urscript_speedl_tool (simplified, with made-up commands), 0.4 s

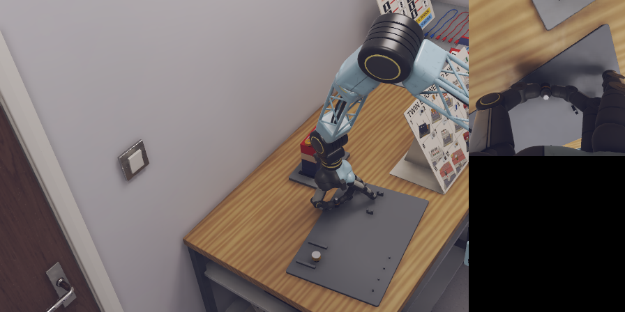R 127 1398 1353, 6 100 3, 92 -6 38, 14, tips 0 -22 157, 30 109 169, 0 15 159, -30 109 169. Camera 1424, -9 65 76, 99 14 0

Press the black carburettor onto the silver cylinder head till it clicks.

speedl(in_tool([0.044, 0.031, -0.117, 0.01, 0.01, -0.12]), a=5)
rq_move(255)
set_thumb([0.000, 0.000, 0.000])
set_index([0.000, -0.014, 0.008])
set_middle([0.000, 0.000, 0.000])
set_ring([0.000, -0.014, 0.008])
